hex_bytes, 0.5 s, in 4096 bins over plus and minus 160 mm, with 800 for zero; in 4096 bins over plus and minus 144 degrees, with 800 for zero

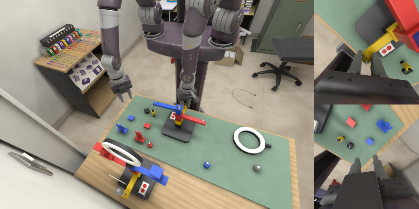R -224 569 513, 0 100 0, -91 0 -42, 36. L 85 669 512, -3 100 -4, -97 -4 -23, 26. Base. Camera 765, -8 78 62, 99 11 0

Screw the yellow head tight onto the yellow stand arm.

8008008008008008009DC8018038027FE808A14FFF800800800
